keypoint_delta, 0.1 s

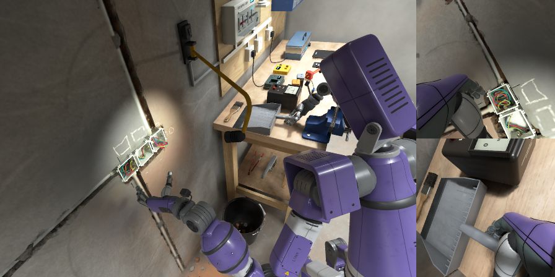R 355 746 976, -78 40 -47, 2 78 63, 85, tips -12 -7 119, 21 97 126, 4 88 125, -12 81 122. L -250 592 484, -33 4 94, 92 -20 33, 96, tips 15 12 123, 21 -106 124, 4 -106 125, -12 -107 122. Camera 1683, -7 65 76, 99 11 0

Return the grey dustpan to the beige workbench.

R503489506501533505510513515t500500501i500500500m500500500r500500500 L500500500t500500500i500500500m500500500r500500500
